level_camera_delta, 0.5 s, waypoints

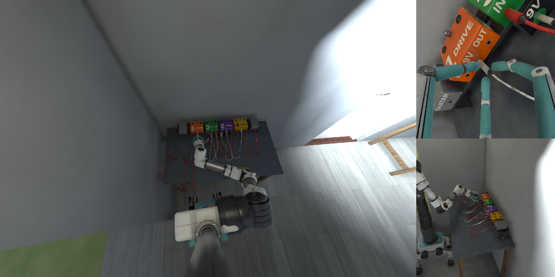R -96 1086 607, -13 57 81, 9 82 -56, 22, tips 0 -18 200, 15 9 199, -15 8 199. Base. Camera 1188, 0 88 47, 100 0 0

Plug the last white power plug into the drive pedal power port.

R500500500501500500482t500500500i482489493m518490493 B500500500
